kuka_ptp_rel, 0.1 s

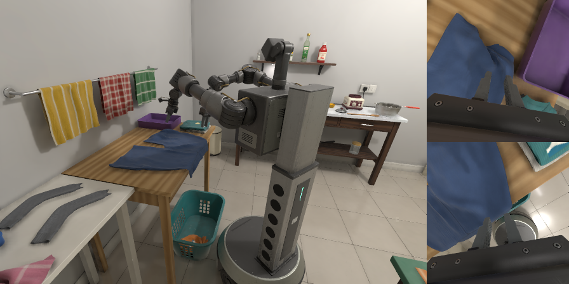R joints 107 -7 -107 81 -62 16 -14, 526 92 227, 7 20 -98, 28 -95 -17, 26. L joints 106 10 -128 55 -65 12 9, 740 259 233, 32 20 -93, 76 -63 13, 26. Torso joints 659. Base. Camera -565 826 714, 73 -54 -42, -59 -81 2

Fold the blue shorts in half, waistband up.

R: PTP_REL {A1 -0.01, A2 0.12, A3 0.05, A4 0.29, A5 0.02, A6 -0.18, A7 0.14}
R: GRIP(44.1)
L: PTP_REL {A1 0.03, A2 0.05, A3 0.06, A4 0.21, A5 0.00, A6 -0.14, A7 0.12}
L: GRIP(42.1)
